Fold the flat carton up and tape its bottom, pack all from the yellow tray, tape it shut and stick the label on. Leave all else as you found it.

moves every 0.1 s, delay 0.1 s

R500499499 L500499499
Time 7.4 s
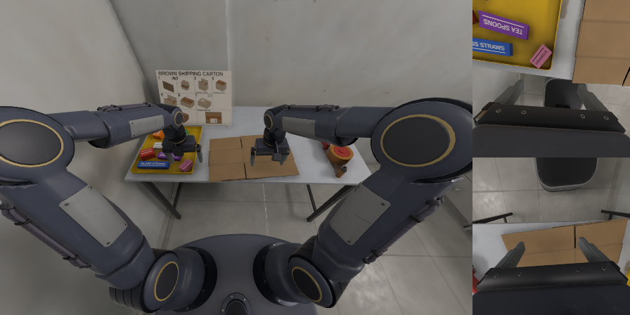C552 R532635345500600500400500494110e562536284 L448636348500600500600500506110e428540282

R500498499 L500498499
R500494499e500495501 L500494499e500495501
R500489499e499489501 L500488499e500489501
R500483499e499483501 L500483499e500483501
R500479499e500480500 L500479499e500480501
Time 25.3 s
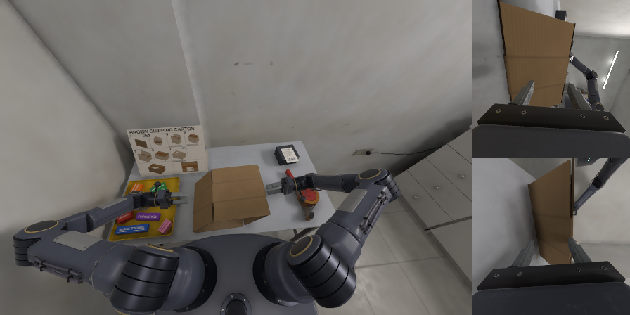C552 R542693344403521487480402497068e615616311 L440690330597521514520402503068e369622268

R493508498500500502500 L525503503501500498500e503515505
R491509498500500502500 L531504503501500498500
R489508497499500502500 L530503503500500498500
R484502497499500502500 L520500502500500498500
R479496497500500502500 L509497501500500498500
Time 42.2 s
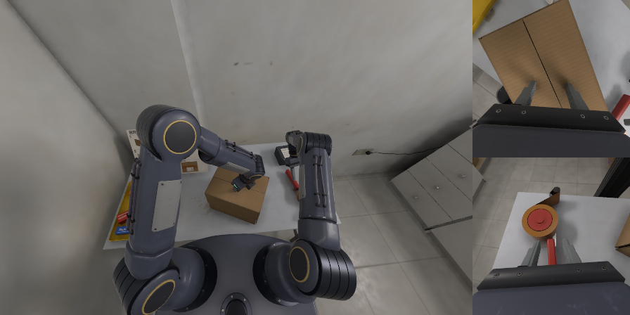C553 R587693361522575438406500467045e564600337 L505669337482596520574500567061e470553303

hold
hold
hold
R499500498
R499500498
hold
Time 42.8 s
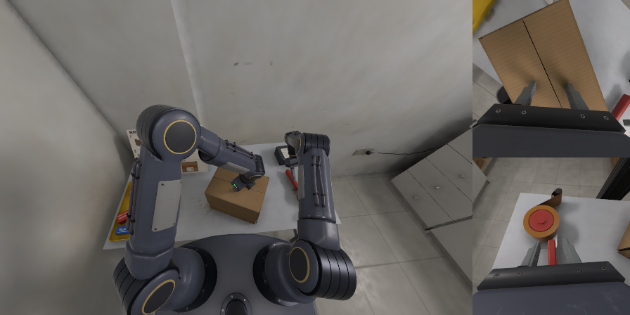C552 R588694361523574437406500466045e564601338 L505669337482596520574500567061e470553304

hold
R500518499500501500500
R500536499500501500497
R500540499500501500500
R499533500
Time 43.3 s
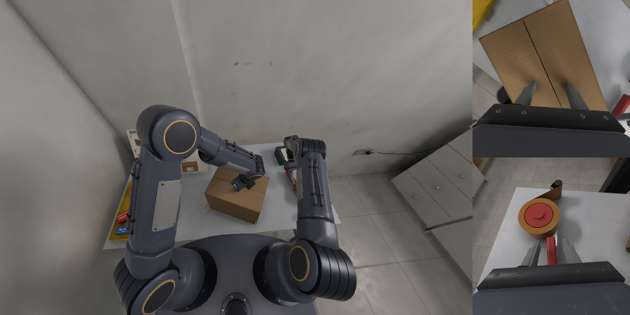C552 R588704361522574436405500467045e565608338 L505669337482596520574500567061e470553304

R500527500
R500523499
R500513499
R499504499
hold
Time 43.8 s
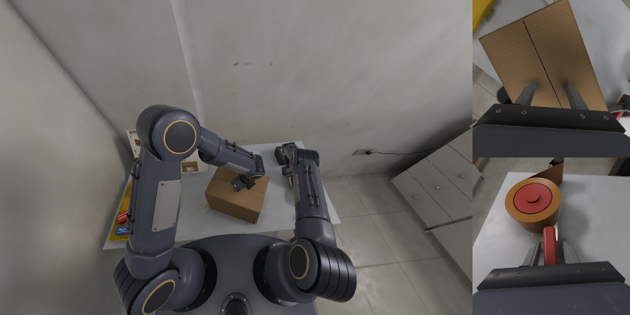C552 R588715361521574437405500468042e565622338 L505669337482596520574500567061e469553303

R499499499500500500460
R499499499500500500460
R499499499500500500460
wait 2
R500499499500500500468
hold
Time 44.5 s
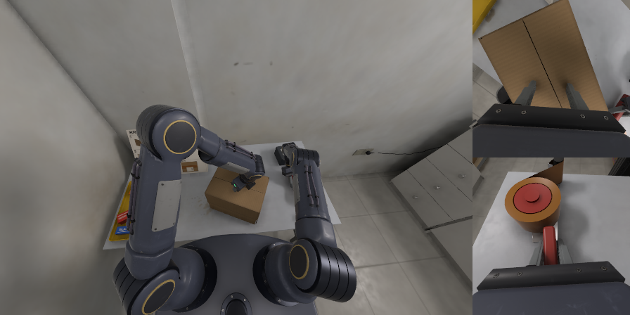C552 R588715361521574437405500468022e565621338 L505669337482596520574500567061e470553304

hold
hold
hold
R499499499
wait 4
R500498500
hold
hold
hold
R499480499
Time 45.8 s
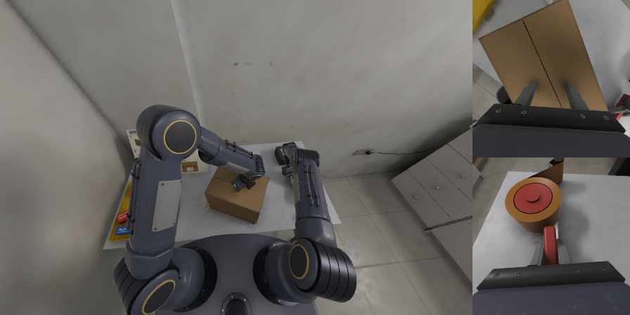C552 R588715361521574437405500468022e565622338 L505669337482596520574500567061e469553303

R499461499
R499451500
R498452499498499500500
R492459501498495508500
R485465504498490517500
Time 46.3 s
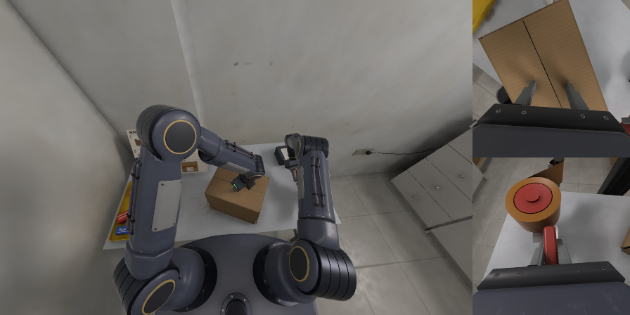C552 R587696362521575437406498467022e565604338 L505669337482596520574500567061e469553303

R478467507499486522500
R475466508500485524500
R472463509501484524500
R470462508503484523500
R467461508505484523500
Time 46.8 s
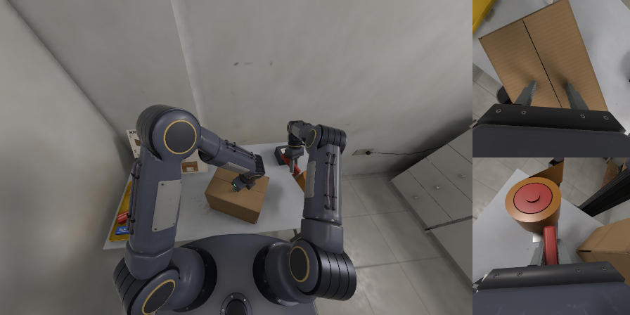C552 R575679366504581442427462443022e569590334 L505669337482596520574500567061e469553303

R467460508506485522500
R466459507507484522500
R465459505508483521500
R465460503509483520500
R464461502509482519500
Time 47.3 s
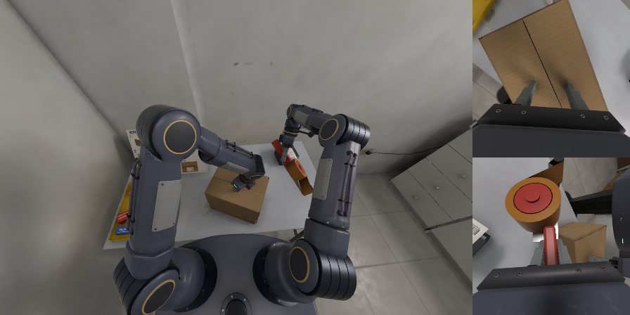C552 R557658370484586452468450420022e572576327 L505669337482596520574500567061e469553303

R463461500510482518500
R462461499511481518500
R462462497512481518500
R461463496512480517500
R461466493512480516500
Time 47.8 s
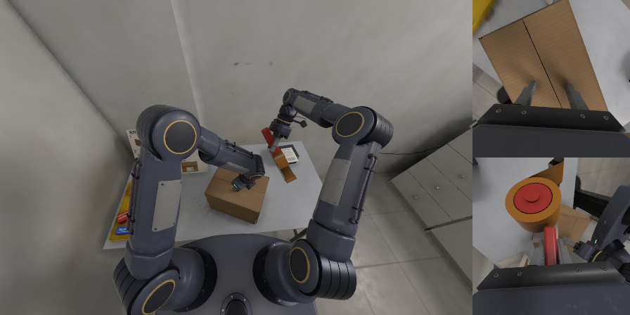C552 R538639369469587462514464408022e574565320 L505669337482596520574500567061e470553303

R461467492512480516500
R461469491512480515500
R461471489512480514500
R460473487512479514500
R459475486512478514500e494494497
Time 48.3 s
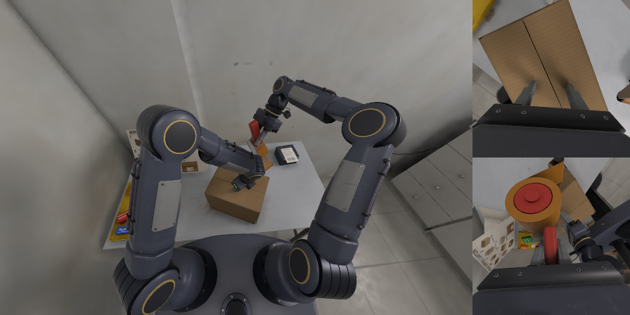C552 R517623364457584467555495417022e575559314 L505669337482596520574500567061e470553304

R458478485511478515500e492496500
R456481483511477515500e492500503
R455484482509477515500
R452486482507478514500
R447490482501481511500
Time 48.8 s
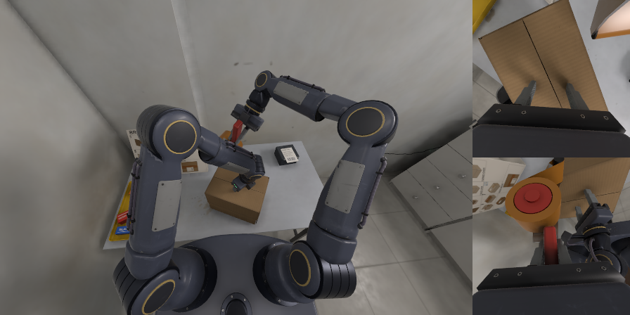C552 R495613356449577461581527448022e571558315 L505669337482596520574500567061e470553304

R443496481494484506500
R441502484488485503500
R445506488487487501500
R465505492491492501500
R488501496
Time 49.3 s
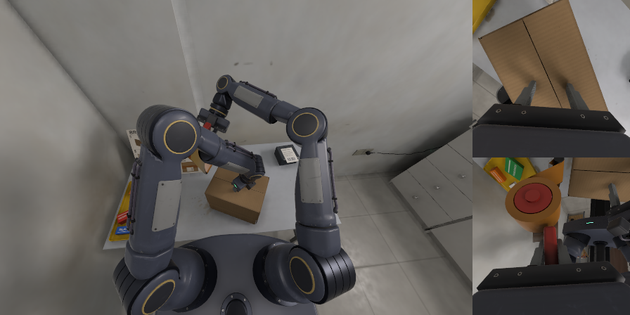C552 R466614347458565437591527468022e548572328 L506669337483596520574500567061e470553303

hold
hold
hold
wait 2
R501499500
hold
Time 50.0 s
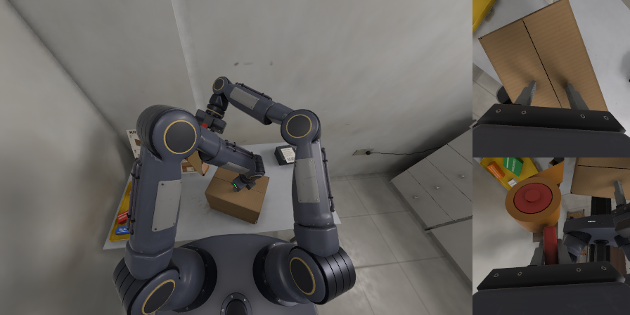C552 R465614347458564436591527468022e545574329 L506669337482596520574500567061e470553304

hold
hold
hold
Re502506504
Re505512507
Re507516509
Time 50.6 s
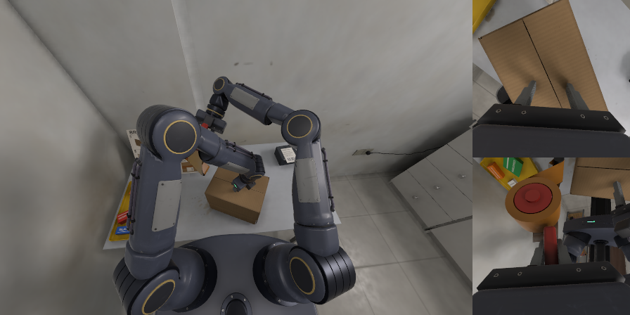C552 R465614348458565436591527468022e545575329 L506669337483596520574500567061e470553304

Re507517509
Re506517509
Re505517508
Re503518508
R499498499
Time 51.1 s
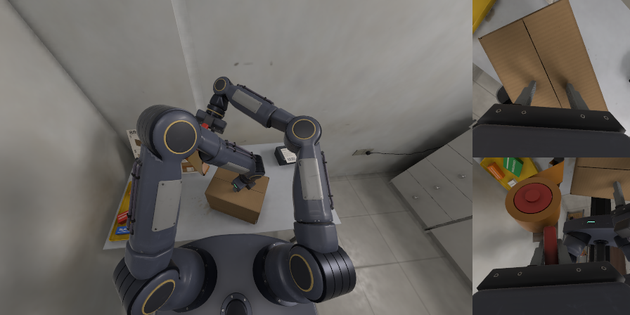C552 R466614348458565436591527468022e549583334 L506669337483596520574500567061e470553304

hold
hold
hold
R498517500500500499500
R496536502499500496500
R495545503498500495500
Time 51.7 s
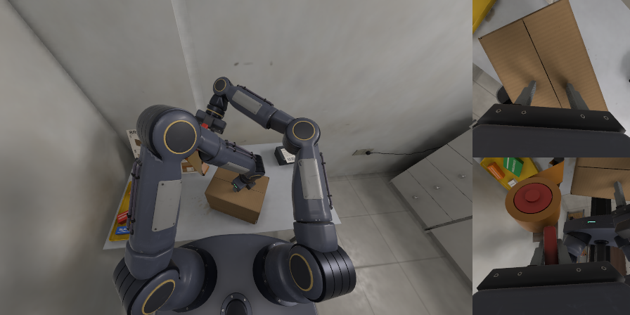C552 R465616348458565436591527468022e549586335 L506669337482596520574500567061e470553304

R496540502499500495500
R505526498500501497500
R514509494e519504502
R520499492
R519496492
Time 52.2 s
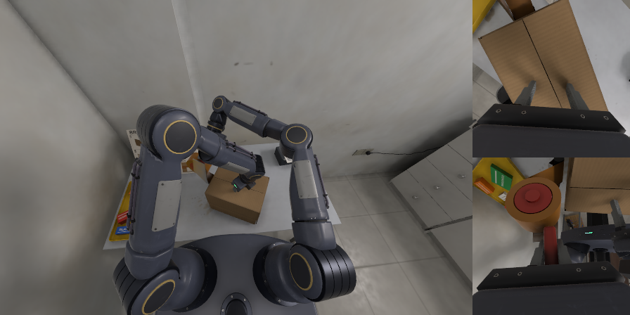C552 R466634348463566435592519467022e549593337 L506669337483596520574500567061e470553303

R512488495
R507480497
R503475498
R503476498
R502480498
